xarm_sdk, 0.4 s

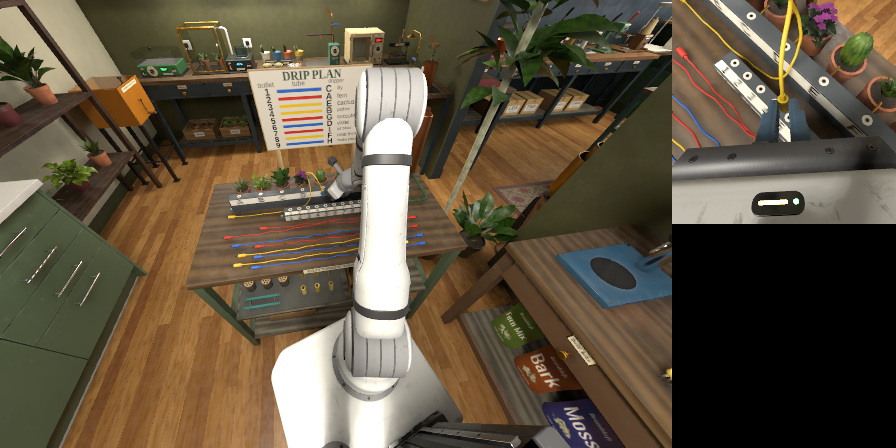R 623 -150 129, 64 31 -70, 53 -84 11, 11. Base. Head -26 49. Camera -6 115 719, 59 -29 -75, -45 -90 0
arm.set_servo_cartesian([623.0, -150.5, 129.0, 171.5, -44.6, 38.3])
arm.set_gripper_position(86)
base.move(0.0, 0.0, 0.0)
head.move(-26.4, 49.0)

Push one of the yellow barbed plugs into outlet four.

arm.set_servo_cartesian([642.3, -123.7, 96.4, 179.8, -55.1, 25.2])
arm.set_gripper_position(0)
base.move(0.3, 0.0, 0.0)
